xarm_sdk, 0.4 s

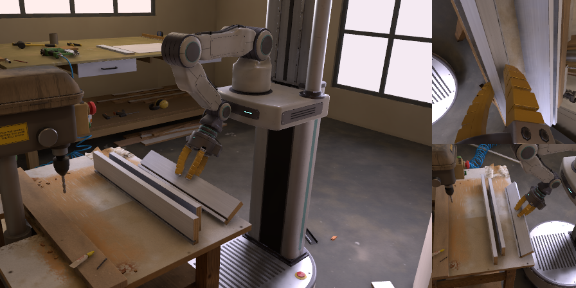R 377 40 43, 61 7 -79, 79 0 61, 31. Camera 1085 956 599, -63 -69 -36, -75 66 3
arm.set_servo_cartesian([377.5, 40.0, 42.8, 142.6, -3.3, 92.7])
arm.set_gripper_position(262)

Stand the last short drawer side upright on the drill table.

arm.set_servo_cartesian([387.8, 40.5, 56.0, 153.6, -2.9, 91.2])
arm.set_gripper_position(223)
